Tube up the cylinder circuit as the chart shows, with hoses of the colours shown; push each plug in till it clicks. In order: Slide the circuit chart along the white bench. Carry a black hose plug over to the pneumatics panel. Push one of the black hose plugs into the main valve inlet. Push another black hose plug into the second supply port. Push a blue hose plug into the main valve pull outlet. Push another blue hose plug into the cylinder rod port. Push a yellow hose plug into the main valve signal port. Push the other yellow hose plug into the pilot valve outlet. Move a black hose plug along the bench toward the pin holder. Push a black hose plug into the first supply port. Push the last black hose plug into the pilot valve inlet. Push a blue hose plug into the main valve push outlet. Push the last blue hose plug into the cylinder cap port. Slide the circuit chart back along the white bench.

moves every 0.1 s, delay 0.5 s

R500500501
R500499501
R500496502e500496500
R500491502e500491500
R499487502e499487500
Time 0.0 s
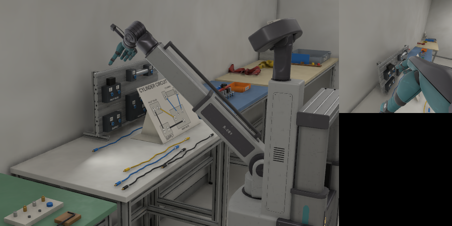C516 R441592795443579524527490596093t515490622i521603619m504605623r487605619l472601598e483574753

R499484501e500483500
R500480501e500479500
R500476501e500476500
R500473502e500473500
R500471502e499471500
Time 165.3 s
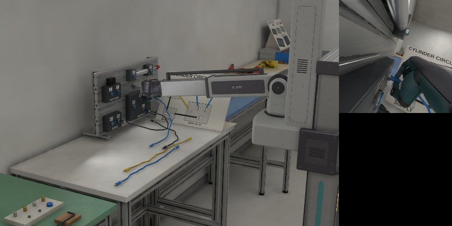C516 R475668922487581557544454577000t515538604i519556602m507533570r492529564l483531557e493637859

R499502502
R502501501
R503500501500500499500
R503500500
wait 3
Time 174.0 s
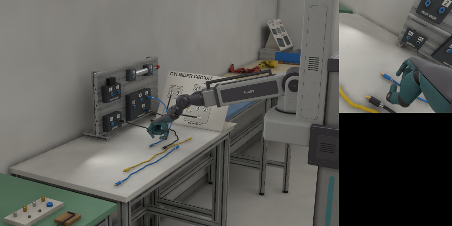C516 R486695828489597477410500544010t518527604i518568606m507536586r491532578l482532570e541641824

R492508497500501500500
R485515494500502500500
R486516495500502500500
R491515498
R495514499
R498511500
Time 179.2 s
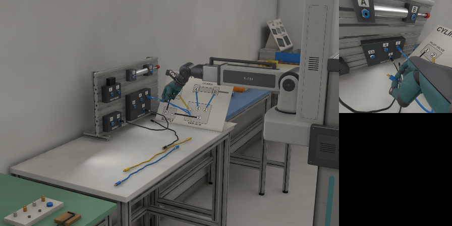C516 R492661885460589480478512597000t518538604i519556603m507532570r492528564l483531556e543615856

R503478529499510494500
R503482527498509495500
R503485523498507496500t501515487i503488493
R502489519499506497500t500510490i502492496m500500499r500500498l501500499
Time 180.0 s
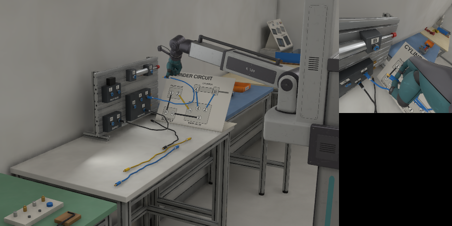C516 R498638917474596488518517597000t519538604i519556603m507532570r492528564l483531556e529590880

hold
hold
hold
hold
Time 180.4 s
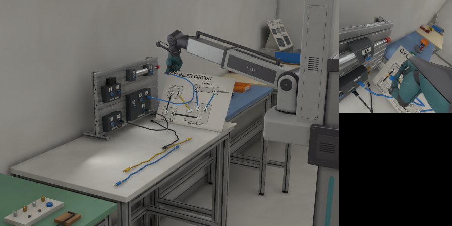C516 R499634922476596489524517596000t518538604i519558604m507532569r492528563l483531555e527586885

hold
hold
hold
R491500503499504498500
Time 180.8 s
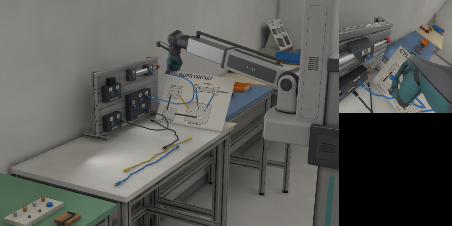C516 R499634922476596489524517596000t518538604i519558604m507532570r492528563l483531555e527586885

R483500505499508496500
R480500507499509496500
R480499507498509496500t500510491i502490495r499501500l500500502
R482499506498508496500t501512489i503488493
R484500506499507497500t501514488i503486492
R486500506499504498500t501516486i503485490
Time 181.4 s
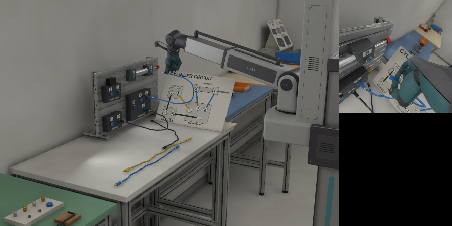C516 R496634923477597489528518594000t518538604i519558604m507532570r492528563l483531555e524586886

R488500505t502518485i504484489
R493500503500500500500t502517485l501500500
Rt501513489i502489494m500500499r500500498
Rt500508491i501493497l501500499
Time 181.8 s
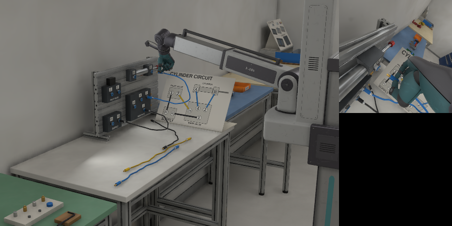C516 R488634926481598489541518589000t518538604i519557604m507532570r492529564l483531556e511585890

Rl501500500
hold
hold
hold
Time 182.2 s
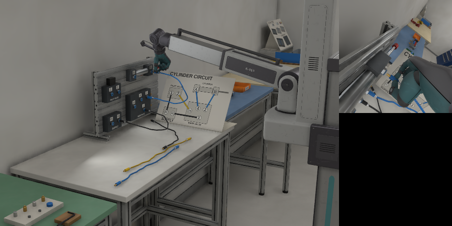C516 R484634927482598489544518588000t518538604i519557604m507532570r492529564l483531556e504584892

hold
hold
hold
hold
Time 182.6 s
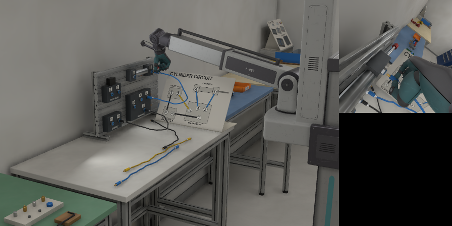C516 R484634927482598489544518588000t518538604i519558604m507532569r492529563l483531556e504584892

R501500502498499496500
R501500503496498492500
hold
hold
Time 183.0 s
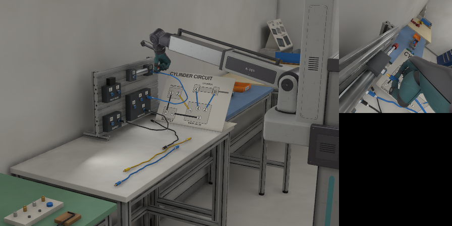C516 R484634927482598489544518588000t518538603i519558605m507532569r492529563l483531556e504584892

hold
hold
hold
hold
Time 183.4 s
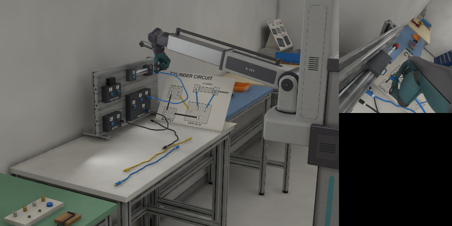C516 R485634928489598486543518588000t518538603i519558605m507532569r492529563l483531556e502584894

hold
R498500502
R497500502
R497500502
R498500502
R498500502
hold
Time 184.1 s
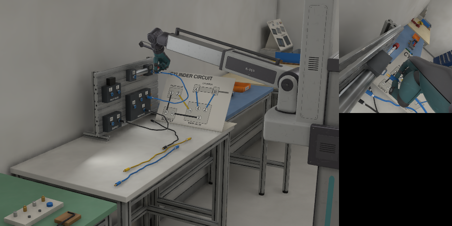C516 R485634928489598486543518588000t518538603i519558605m507532569r492529563l483531556e501584894

R498500501
Rt500508492i502491495m500500501l500500501
R498500501t501509492i502490494
Rt501511491i502488493
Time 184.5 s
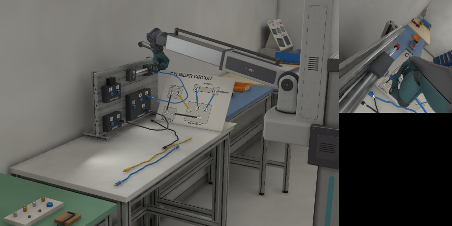C516 R484634928489598486543518588000t518538603i519558605m507532569r492529563l483531556e500584895

Rt502513489i503486491l501500501
Rt502514488i502485490
Rt503514493i501487489
R500500501t504515492i503485488
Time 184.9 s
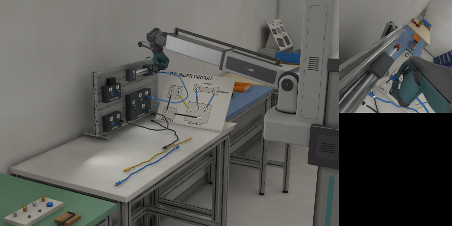C516 R483634929489598486543518588000t517538603i519558605m507532570r492529563l483531556e500584895

Rt503516492
Rt504516491
Rt504516490i504485487
hold
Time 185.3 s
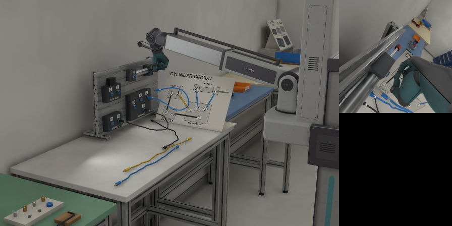C516 R483634929489598486543518588000t517542599i520552601m507532570r492529563l483531556e499584895

Rt504512492i504487489m500499498r500500498l500500499
Rt503507496i503492493m500499497r500499497l501500498
Rt502502499i502496496l501500497
Rt501497502i501501499m500499498r500499497
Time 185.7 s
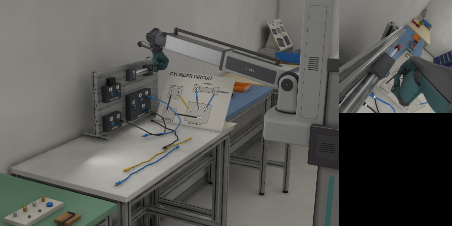C516 R483634929489598486543518588000t516544601i520551602m507532570r492529563l483531556e499584895

Rt501496502i500502499m500501502r499501501l500500502
Rm500502505r499502503l501500506
Rt501500500i499499498m500502508r499502506l500500508
Rt501508495i501493495m500501507r500501505l500500507
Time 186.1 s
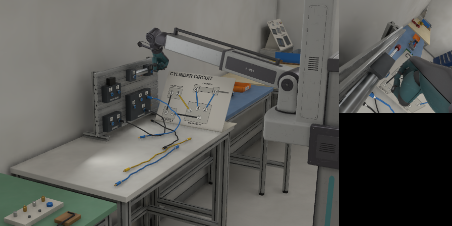C516 R483634929489598486543518588000t516543601i520551602m507531568r492528562l483531554e499584895

R508498495t501506497i501495497m500501506
R518495487500499500500t500497500i499505502r500501504l500501505
R516503476501494501500t500490503i498514505m499503510r499502506l500502509
R505516466503489501500t499487503i497516505m499503510
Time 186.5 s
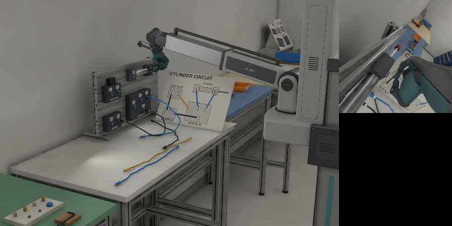C516 R483634929489598486543518588000t517540602i521554601m507532570r492529564l483531556e499584895

R496525461504487501500t500490503i498511503
R493529460504485502500t500495500i499504501r500500502l500501504
R492529459503484502500l500501502
R492529459503484502500i499499500r500500501
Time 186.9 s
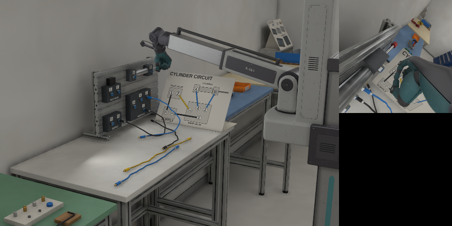C516 R488633925489598486542518589000t517540602i522554600m507534577r492530570l482531563e503583893

R492529459503485503500t500501500r500500501l501500501
R492530459503485504500
R492530460503484503500
R493529460502484503500
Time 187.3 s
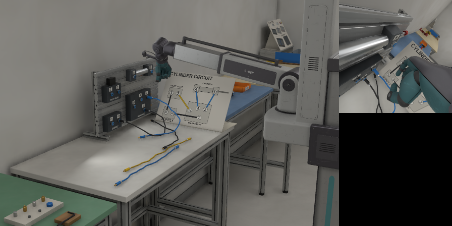C516 R486644907490599489521513597008t517529604i519567605m506536587r491532576l482532569e510593875

R493528462502485504500
R494526465502486504500
R494523468501487503500
R495521472500489503500
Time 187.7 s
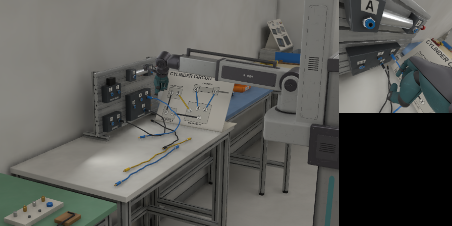C516 R482657889488599492497508600007t517529604i518566605m506536587r491532578l482532570e515606857

R495518476500490503500
R496516479501491503500
R497514482501493502500
R497511486500494501500
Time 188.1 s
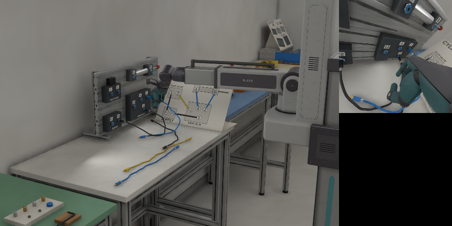C516 R479669872485599493474503597007t517530604i518566605m506536587r491532578l482532570e520618843

R498507492499496501500
R499503497
R500500500
R500499501500500500500
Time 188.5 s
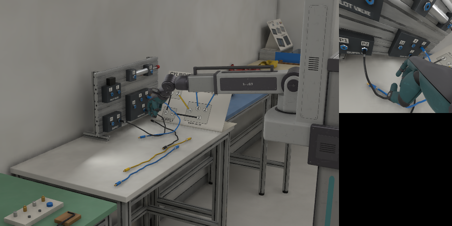C516 R477677861482598492460500592007t517530604i518566605m506536587r491532578l482532570e524625835

hold
hold
hold
hold
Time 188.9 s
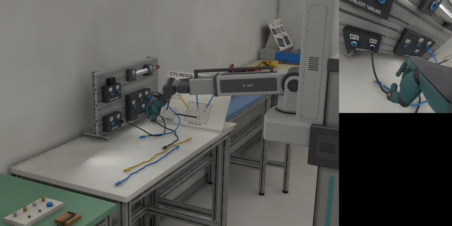C516 R477680858481598491456500590007t517530604i518566605m506536587r491532578l482532570e525628832

R494506506500501500500
R487512512
R482515515500501500500
R481517516500502500500
R482520515500502500500
R484522512
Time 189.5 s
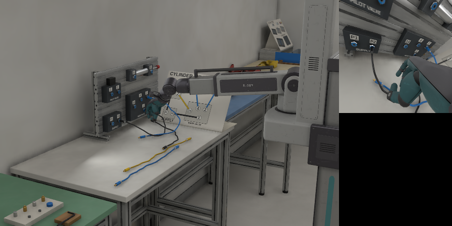C516 R476680858481598491456500590007t517530604i518566605m506536587r491532578l482532570e525628832

R490524507
R495525501
R500520494
R504513488
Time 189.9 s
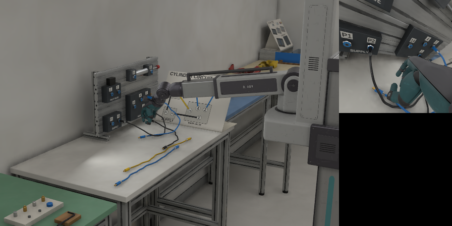C516 R469687864481598491458500591007t517530604i518566605m506536587r491532578l482532570e517634837

R507506485
R508502485500501500500
R507500487i500499500
R505500491
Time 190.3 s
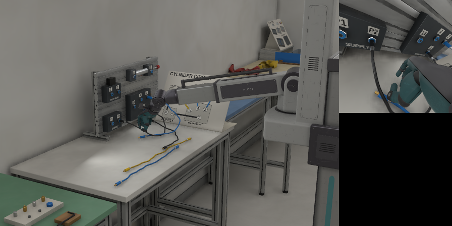C516 R465698866481598491459500591007t517530604i518566605m506536587r491532578l482532570e512643839

R503500495
hold
hold
hold
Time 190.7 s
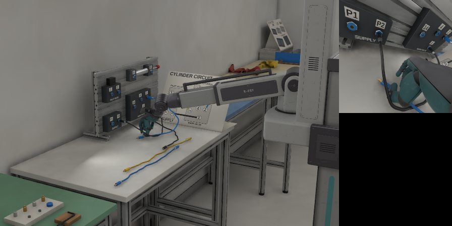C516 R468700859481598492460500591006t517530604i518566605m506536587r491532578l482532570e514646833

Rt499498501
hold
hold
Rt499497501
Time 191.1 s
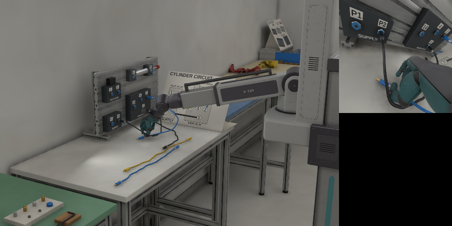C516 R469700857481598492460500592005t518531603i518566605m506536587r491532578l482532570e516646831

hold
R499500503
R496499511
R493496518
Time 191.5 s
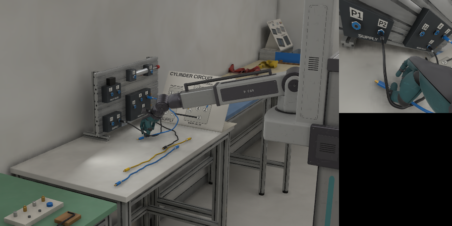C516 R469700857481598492460500592005t518531604i518566605m506536587r491532578l482532570e516645831

R492488520
R495480518500499500500t500501499
R506474512500497500500
R519474507500495501500
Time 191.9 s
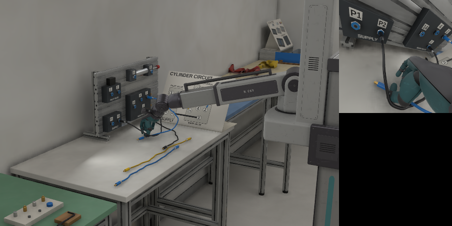C516 R468700858481598492460500591007t517529604i518566605m506536587r491532578l482532570e516645831

R531484505500492501500
R539496504500490501500
R541501505499490501500
R540503505499490500500
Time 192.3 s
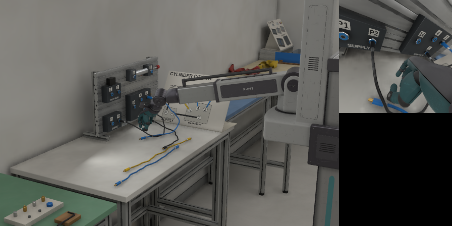C516 R466693866482598491458500591007t517529604i518566605m506536587r491532578l482532570e513641838

R538504505499489500500
R536506505499489500500
R532507505499490500500
R528508505500490500500
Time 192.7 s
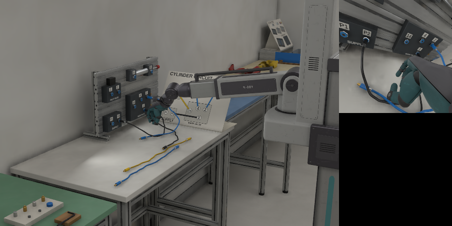C516 R480688867481598489447499585007t517529604i518566605m506536587r491532578l482532570e527635841

R524507504500491500500
R521507504499492500500
R518506504499493500500
R514504503499495500500
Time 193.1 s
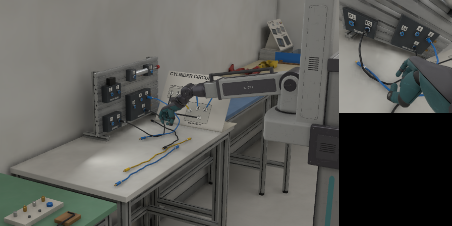C516 R497690869483597485434500575007t517529604i518566605m506536587r491532578l482532570e546636846

R507502501500497500500
R501501501500499500500
hold
hold
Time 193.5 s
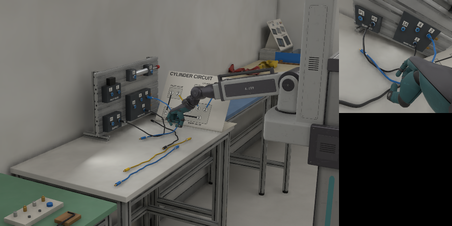C516 R507693870484597482425500566006t517529604i518566605m506536587r491532578l482532570e557639850

R493504500499504499500
R487508500498508498500
R484509501498509498500
R484509501498509498500
